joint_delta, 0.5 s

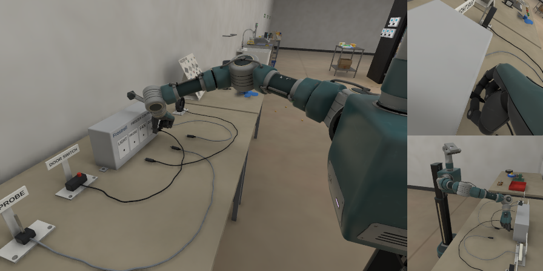R joints 99 35 -120 64 70 -81 128, 690 -344 43, 20 0 -98, -1 -100 0, 0, tips 18 37 105, 18 57 107, 7 45 62, -10 43 56, -22 42 51. Torso joints 643. Base. Camera 258 410 478, 26 -85 -46, -95 -31 3

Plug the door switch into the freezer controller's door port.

R495491503484501503494501t503524481i507473478m500499501r500499500l501499501 B500500500
